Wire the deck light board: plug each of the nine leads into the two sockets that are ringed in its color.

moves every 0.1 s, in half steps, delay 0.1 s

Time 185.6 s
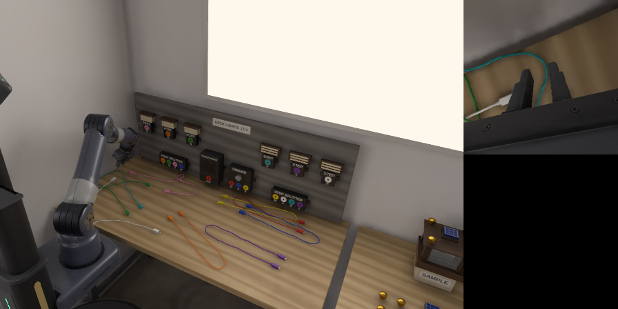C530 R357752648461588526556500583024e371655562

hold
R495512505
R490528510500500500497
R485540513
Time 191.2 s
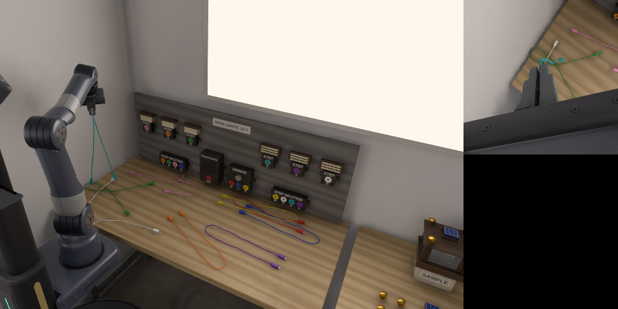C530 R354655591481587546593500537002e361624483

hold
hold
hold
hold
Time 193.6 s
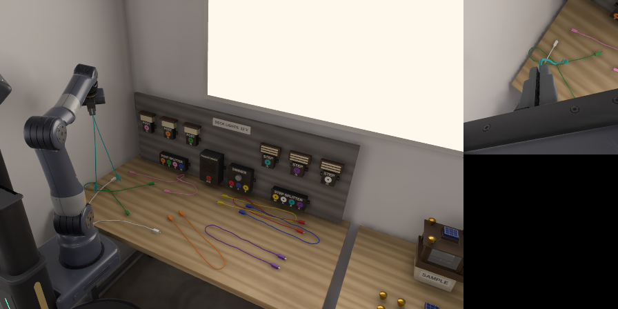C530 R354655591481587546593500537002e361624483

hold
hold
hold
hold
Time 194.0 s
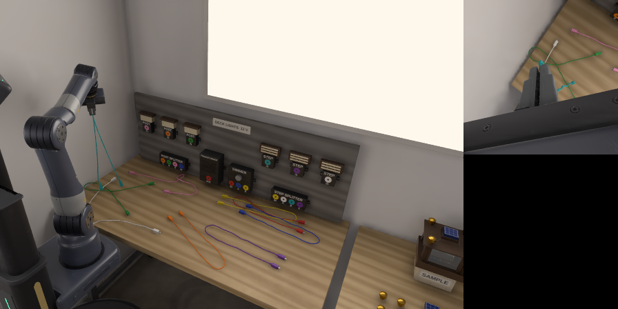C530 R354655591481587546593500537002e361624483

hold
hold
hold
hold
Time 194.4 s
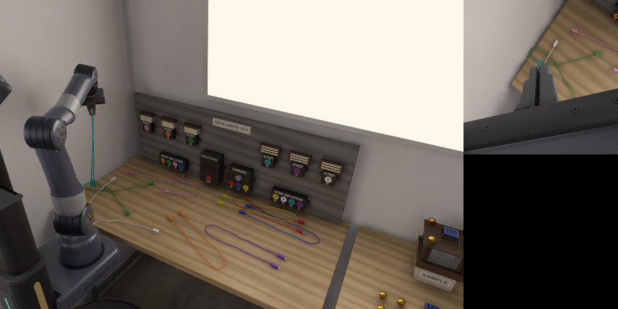C530 R354655591481587546593500537002e361624483

hold
hold
hold
hold
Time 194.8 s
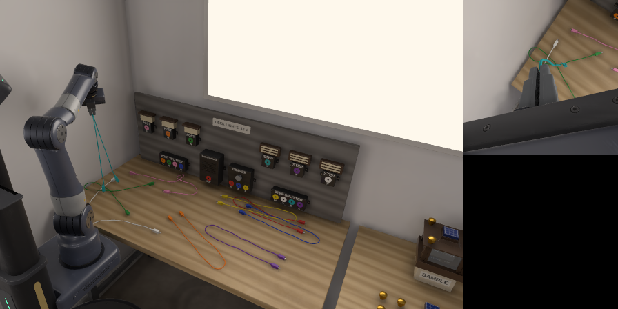C530 R354655591481587546593500537002e361624483

hold
R531498490502506500500
R565498484504510501500
R593498476506514501500
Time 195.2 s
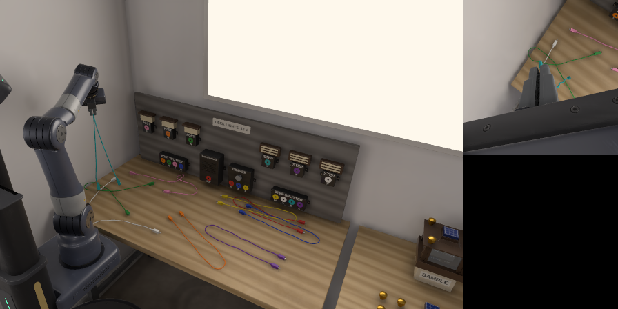C530 R358655590482586548594500535002e360624480

R609500471506518501500
R618500469506520501500
R620500469504520501500
R620498467504520499500
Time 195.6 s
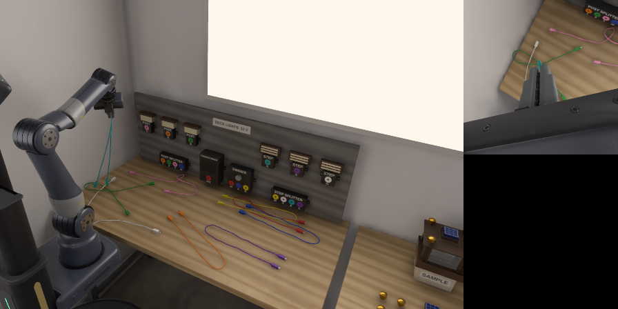C530 R382655584487583554597501522002e354625479

R622498468506520499500
R622500468506520499500
R622500468504522499500
R622500468504522499500
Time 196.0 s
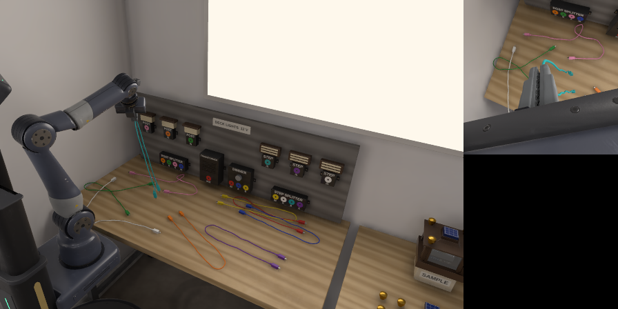C530 R407655577495581559600500508002e353624485

R622502468506522499500
R621502470506522499500
R621504470507522497500
R623504470509524498500
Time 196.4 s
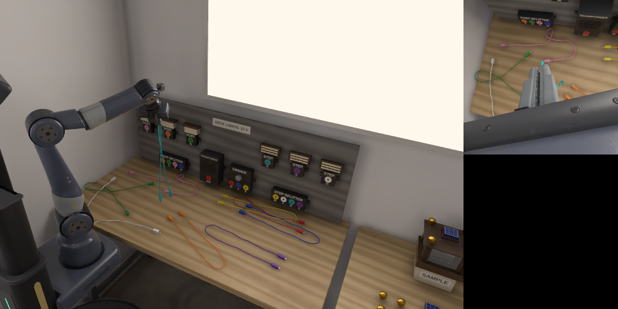C530 R433655570505578562600500492002e361623493

R622504468509526498500
R621506470509526498500
R621506470509526498500
R621506470507526495500
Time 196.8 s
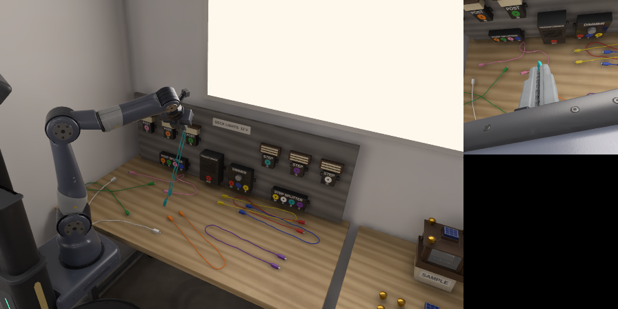C530 R460656564517574565596501474002e373624497

R622506468507526495500
R618506467509526496500
R620506467509526496500
R618506467507524495500
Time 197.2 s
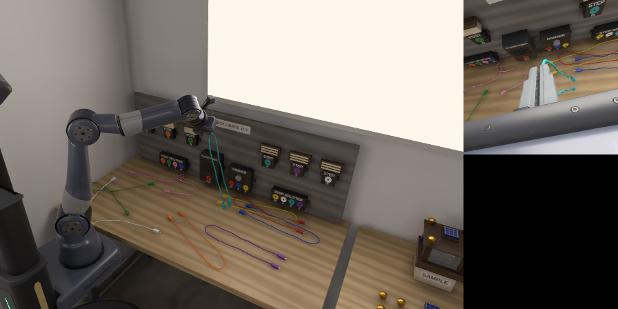C530 R486658557532569565590501456002e389628499

R618506467507526495500
R618510465508526493500
R616514464506526493500
R613526462505528495500
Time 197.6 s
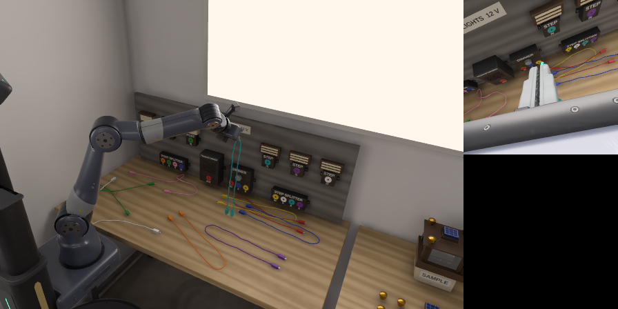C530 R513660549546565561580500440002e406635500

R600540465505528497500
R560568478500520500500
R510594500495512503500
R469604518493502505500
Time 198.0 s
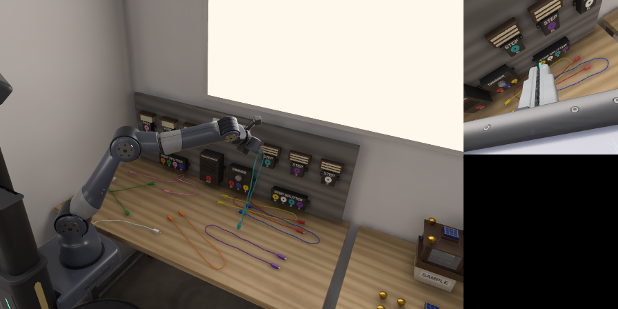C530 R530672543556564553568501427002e414640501

R444602529492494507500
R433596534492488508500
R426594537490484510500
R426592537490482510500
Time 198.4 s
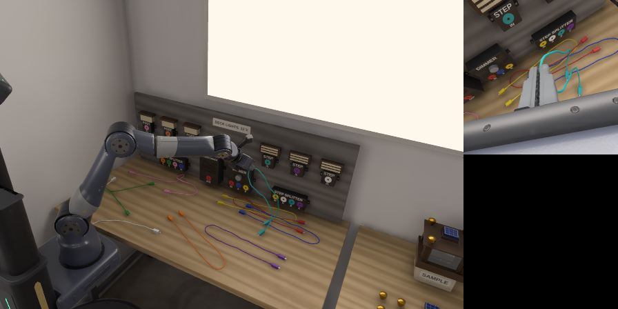C530 R519694549550570552572500431002e408637503

R426592539492480508500
R426592539492480507500
R424590537490480506500
R424590537490480508500
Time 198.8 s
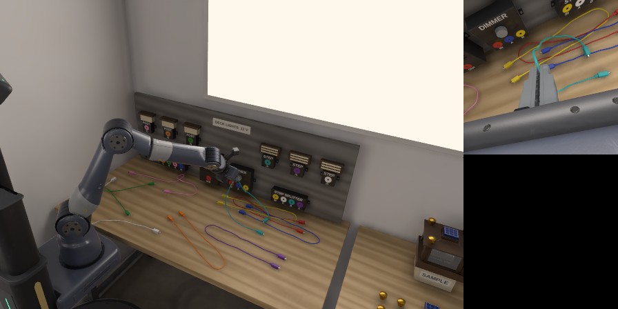C530 R503715558538576553581500442002e406636506

R427590535488480508500
R424590537488478508500
R422588536486474507500
R420588536484472507500
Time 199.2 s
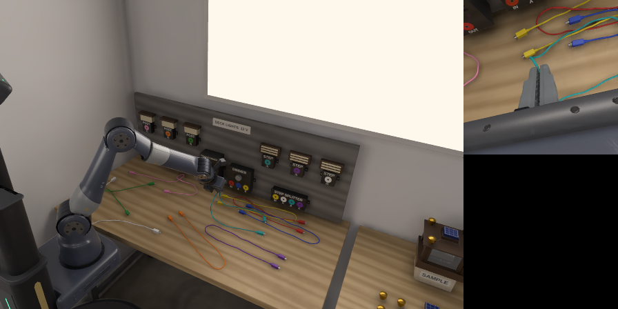C530 R486735566525582551590500456002e408638512

R420588536484472507500
R423586532484472507500
R430578530485474505500
R441562524487478503500
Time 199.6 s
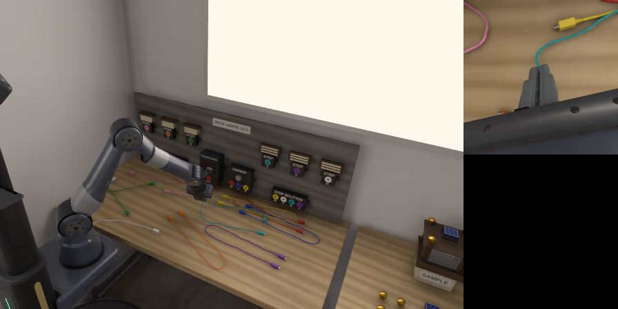C530 R469754573511589545597500476002e411643520

R458544515491484502500
R478522507496492501500
hold
hold
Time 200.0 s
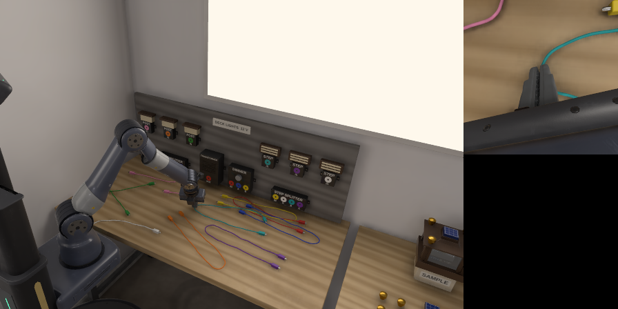C530 R462762576506591540599500486002e412645524

hold
hold
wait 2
R498496498
hold
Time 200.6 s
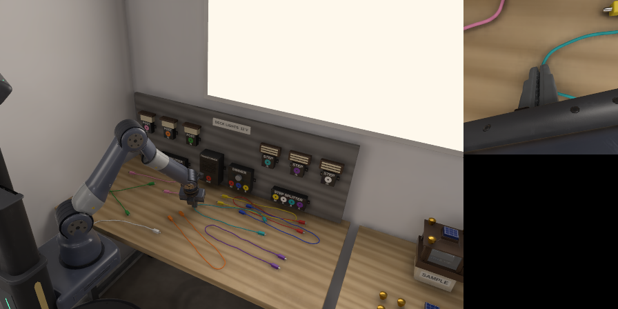C530 R462762576506591540599500486002e411644524

hold
R500500500
R500500500500500500522
hold
R498496500
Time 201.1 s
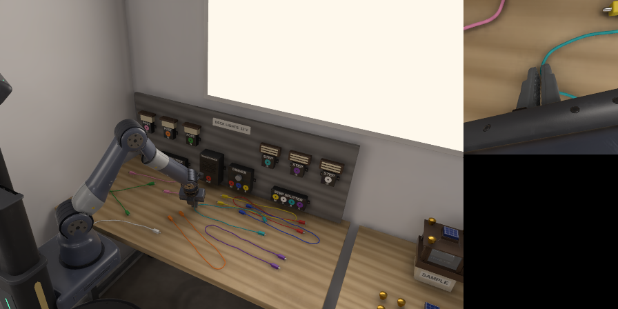C530 R462762576506591540599500486015e412644524

R497484493
R497470487
R496458481
R497450477
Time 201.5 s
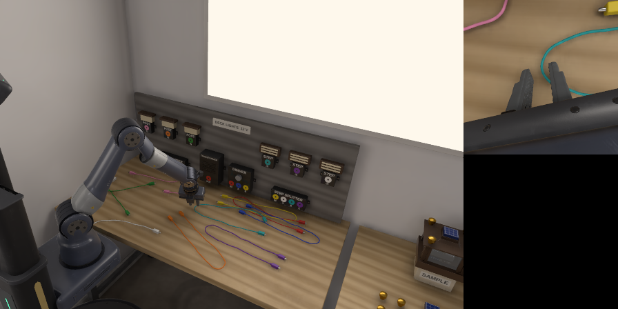C530 R461756574506591540599500486024e408641521

R497452477
R496460481
R498478491
hold
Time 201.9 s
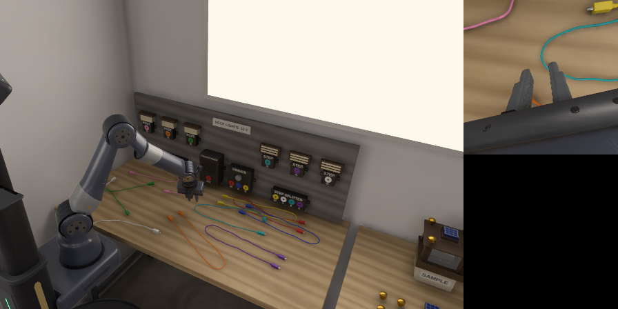C530 R461748570506591540599500486024e404637517

R500500500
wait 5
R498500500
hold
hold
hold
R471492518502478498500
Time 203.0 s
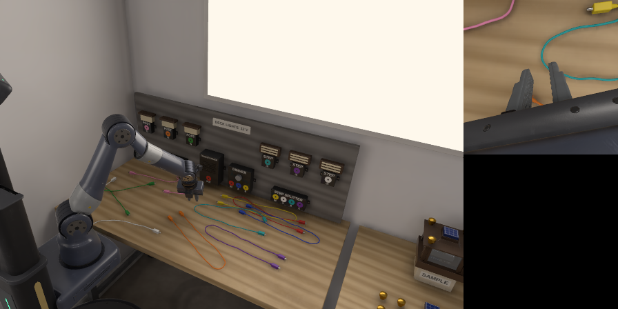C530 R461748570506591540599500486024e404637517

R442486540502454498500
R417480560504436501500
R400476570504424501503
R391474574506418501500
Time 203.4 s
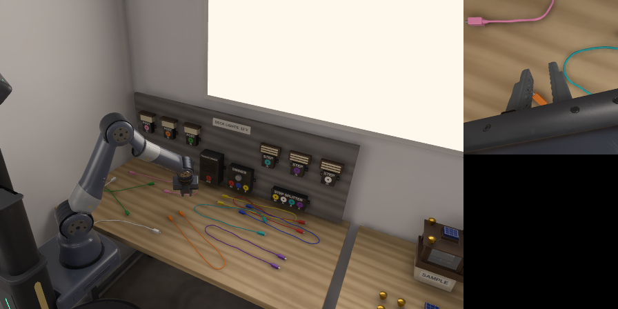C530 R447745580490590542597500523025e400636521

R391476574505416503500
R395488577503410503500
R402502581502402502500
R414518583502398502500
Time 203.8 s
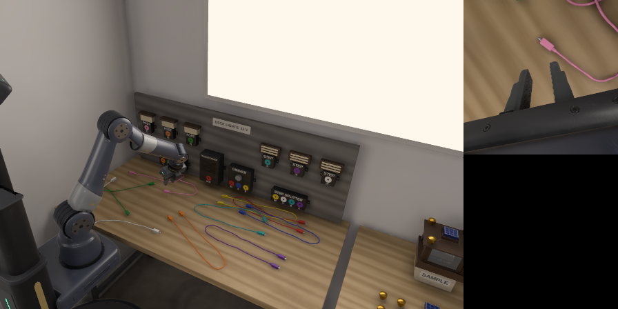C530 R424741597465589529562500578027e398641534

R428532582500398502503
R438538578500402502500
R447538574500408500500
R458530558502426500500
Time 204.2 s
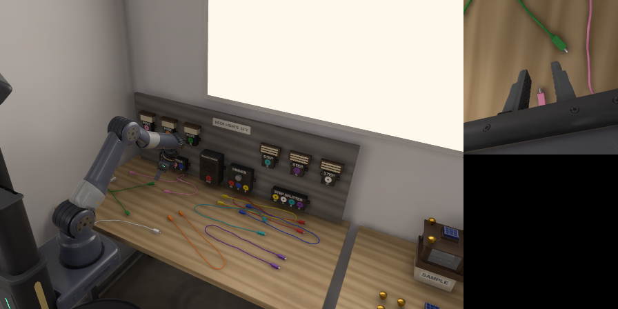C530 R409748615453588495491501600030e398659556

R471520541502448500500
R485508519502474500500
R497502505
R502498498500500500500
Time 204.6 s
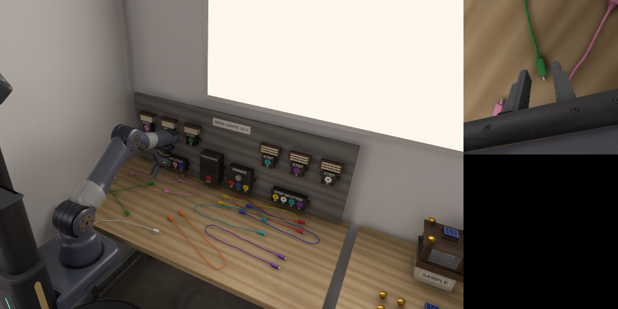C530 R404752623457588481459500591030e396667564

hold
hold
hold
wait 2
R503498497
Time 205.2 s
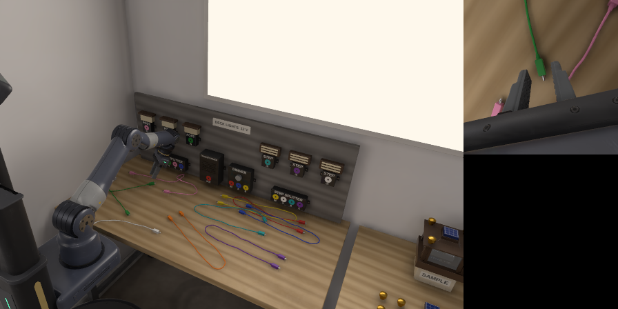C530 R404752623457588481459500591030e396668564

hold
R500498498
hold
hold
R495514495500500500495
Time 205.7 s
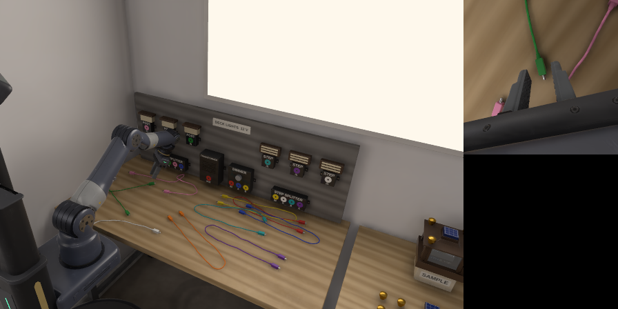C530 R404752622457588481459500591030e396668564

R492530492500500500492
R492538492
R493538494
R495534495
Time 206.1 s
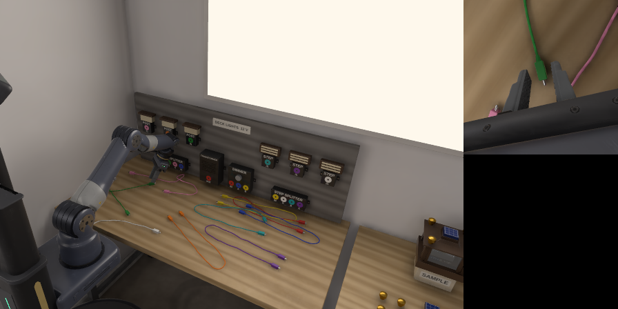C530 R403760621457588481459500591023e396669565

R497524497
R500512498
hold
hold
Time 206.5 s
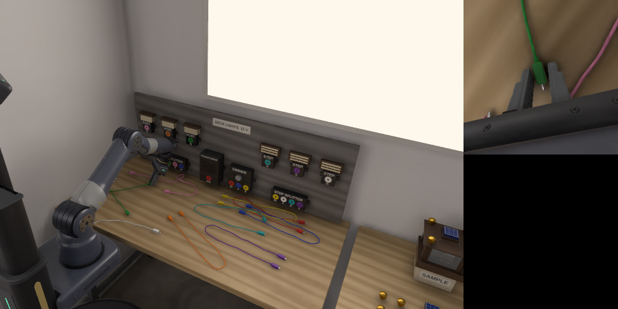C530 R402763621457588481459500591022e396671566

R500502498502500500478
hold
hold
hold
hold
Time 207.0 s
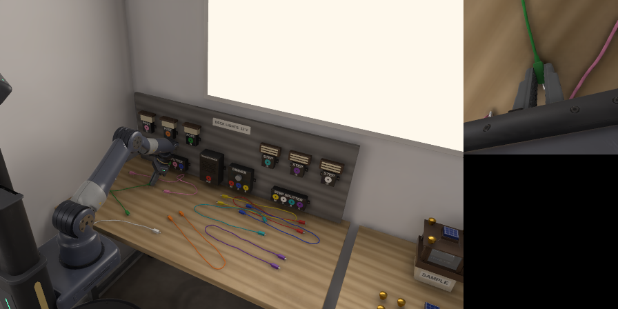C530 R403763621457588481459500591012e396671565

hold
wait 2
R485476495500508500500
R470450487500516500500
R455422482502522498500
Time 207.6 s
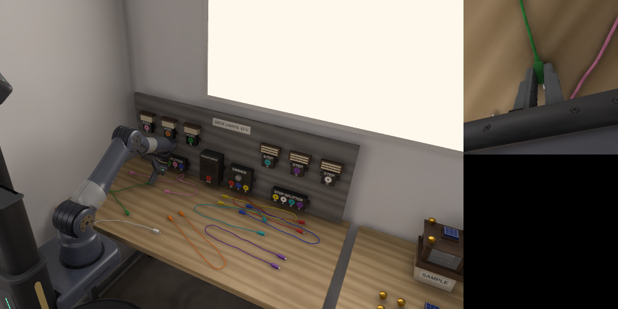C530 R399758620456588483465500594012e394665563

R445412482502526500500
R434408485500530502500
R429410488500530502500
R426410490500530500500
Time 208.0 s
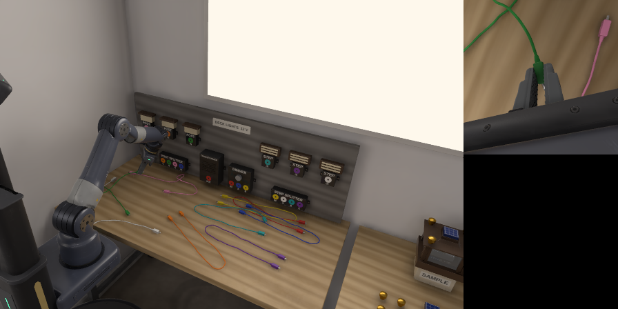C530 R385739617454588494486499599012e385648551

R426412490500528500500
R424412489500528502500
R423414487500526502500
R423414487500524502500
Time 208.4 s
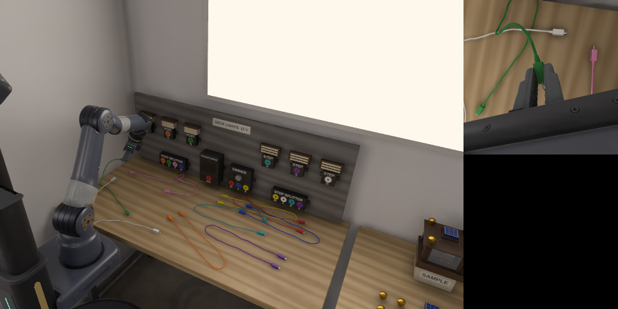C530 R369720615454589503507500600012e375636538

R423414489500524502500
R422416493500526502500
R422418501502528500500
R422422520502532500500
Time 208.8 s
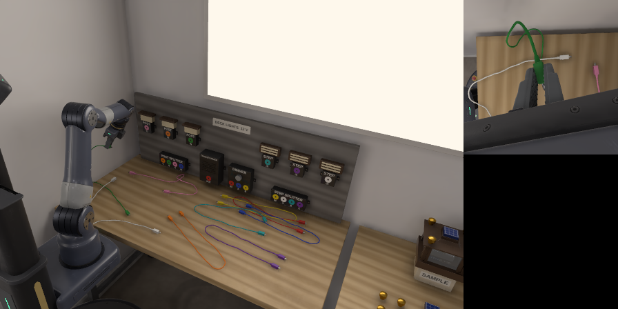C530 R352702614455589513527500596012e366629526

R427436541500532502500
R454476568500526502500
R489520586500520502500
R520554584
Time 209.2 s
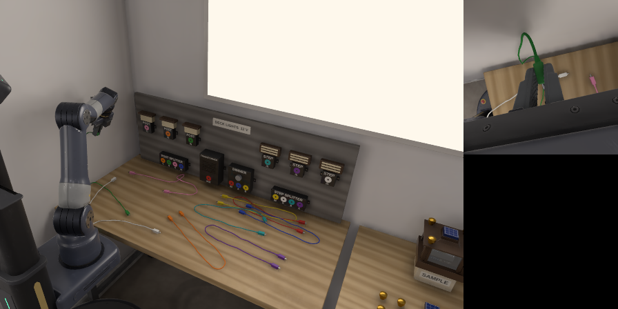C530 R342697627459589521545500589012e363632532

R536574569502504500500
R542590552
R539598537
R542602524
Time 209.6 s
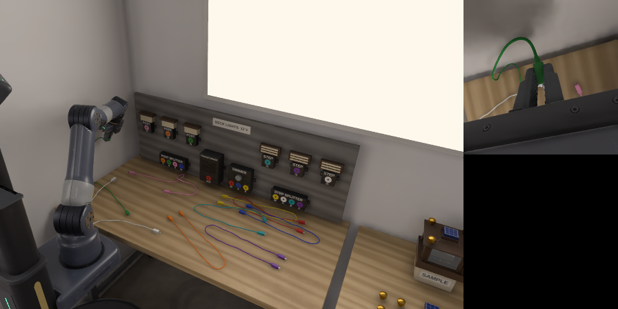C530 R349716640459588522547500588012e367641547

R544604512
R550600495
R555594482
R561592475
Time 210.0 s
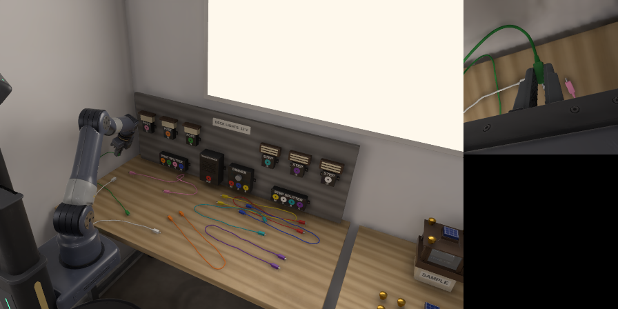C530 R360738640458588522547500588012e372647554

R562592471
R561586466
R557574465
R547558472
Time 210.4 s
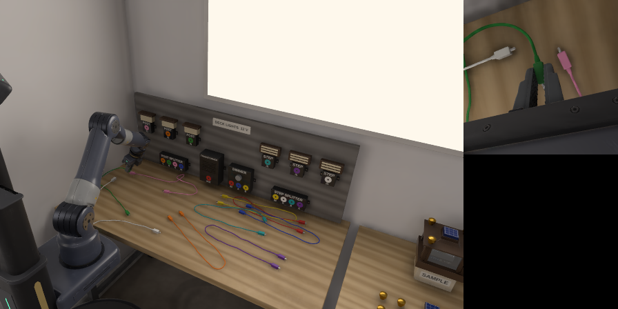C530 R373757634458588522547500588012e380652558

R533542479500500500512
R517520487
R505504495
hold
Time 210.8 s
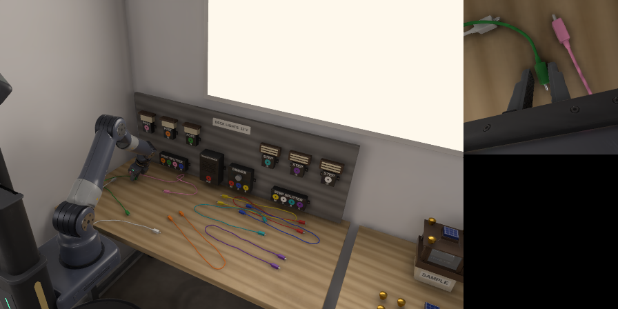C530 R377763631458588522547500588024e383655559

R500494498
R507484495
R514470491
R520458486
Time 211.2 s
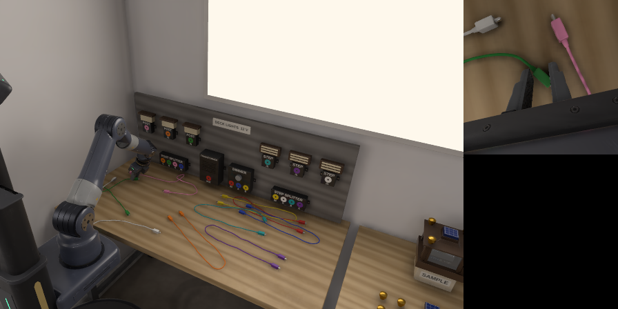C530 R379760631458588522547500588024e383653557

R521450486
R521452486
R517462489
R510478492
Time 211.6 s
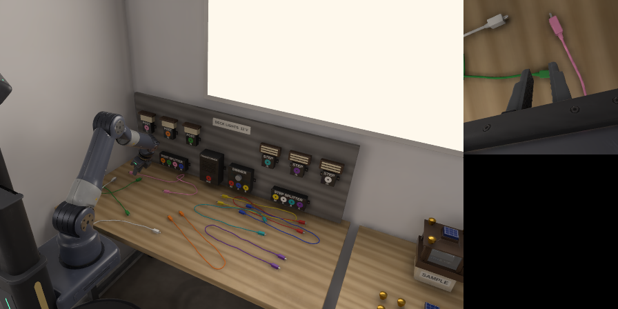C530 R383750628458588522547500588024e384648552

hold
hold
hold
hold
R482496482498492498500
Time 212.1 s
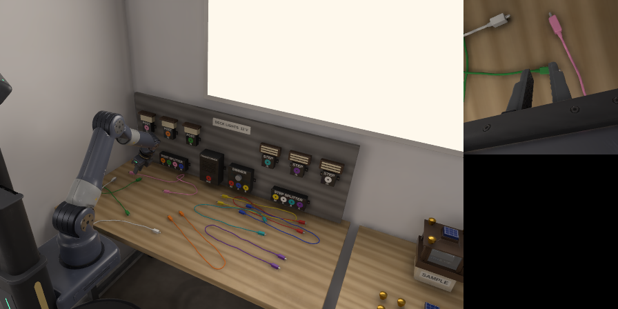C530 R384749628458588522547500588024e384648551

R462494461497484495503
R441492442497478493500
R431492432498474491500
R428490427498472491500
